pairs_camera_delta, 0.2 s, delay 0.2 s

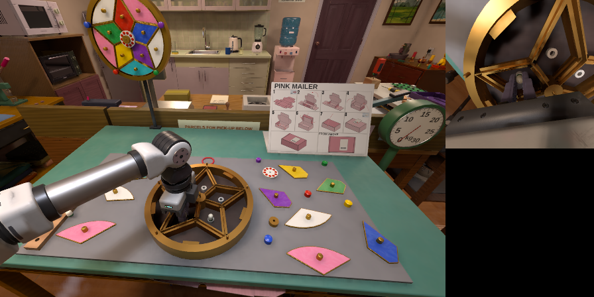R -109 185 512, 0 82 57, 21 -56 80, 13. Base. Head 4 35. Camera 1339, 0 -82 -57

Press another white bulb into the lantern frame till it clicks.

position x=+0 y=-2 z=-2 rotation rx=+0.1 ry=+0.0 rz=+0.0 grip=+15 | base forward=+0 left=+0 turn_left=+0.0
